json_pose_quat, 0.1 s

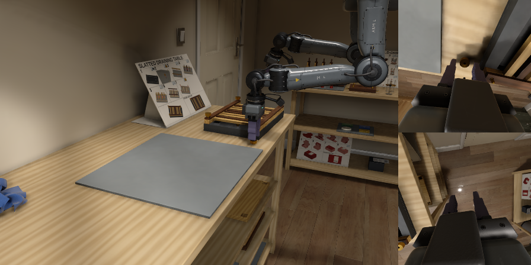R 408 -378 144, 29 -20 -94, -10 -98 18, 40. L 351 267 36, 0 0 -100, -8 -100 0, 40. Base. Camera 138 1503 469, 31 -89 -32, -94 -33 0
{"right": {"position": [0.408, -0.378, 0.144], "rotation": [0.096, 0.983, -0.039, 0.152], "gripper": 0.040}, "left": {"position": [0.351, 0.267, 0.036], "rotation": [0.002, -0.999, 0.039, 0.001], "gripper": 0.040}, "base": [0.000, 0.000, 0.000]}

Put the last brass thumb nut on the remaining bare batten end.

{"left": {"position": [0.351, 0.267, 0.021], "rotation": [0.002, -0.999, 0.039, 0.000]}}
